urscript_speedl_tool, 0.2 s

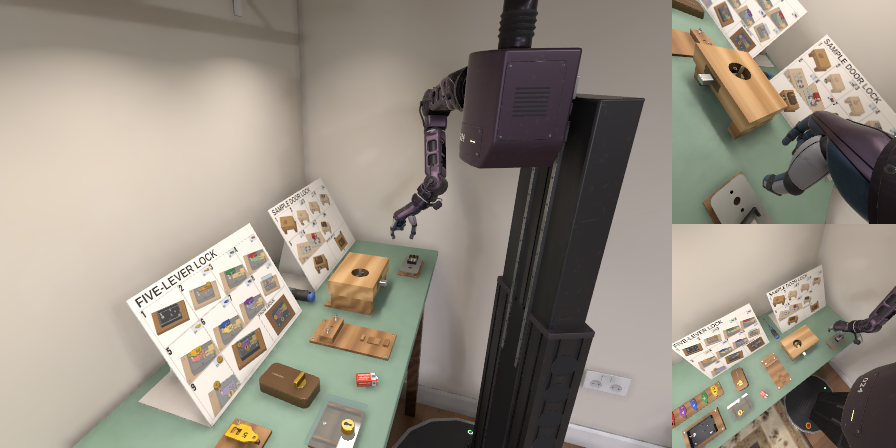R 215 506 1166, -2 100 -1, -100 -2 2, 30, tips 13 10 104, 12 69 105, 6 37 62, -8 33 55, -18 33 50. Base. Camera 652, -1 37 93, 100 2 0

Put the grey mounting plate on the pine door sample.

speedl(in_tool([-0.092, -0.084, 0.113, 0.04, -0.01, 0.64]), a=5)
rq_move(160)
set_thumb([0.000, 0.000, 0.000])
set_index([0.000, 0.000, 0.000])
set_middle([0.000, 0.000, 0.000])
set_ring([0.000, 0.000, 0.000])
set_little([0.000, 0.000, 0.000])
set_base([0.000, 0.000, 0.00])
